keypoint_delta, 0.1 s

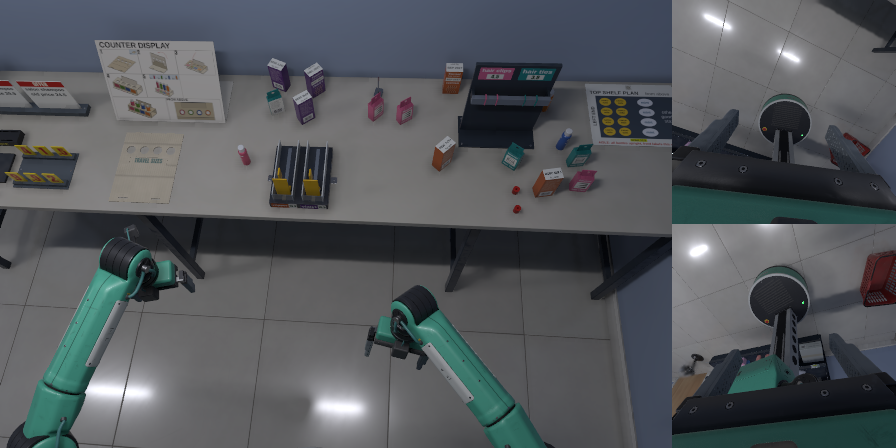R 52 1253 219, -17 94 -30, 97 10 -24, 110. L -457 1142 349, 0 100 0, 99 0 16, 110. Base. Camera 1658, -6 91 40, 100 6 0

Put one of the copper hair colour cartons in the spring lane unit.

R547509496488491559457506490 L499500501501501499501501499 B500500500
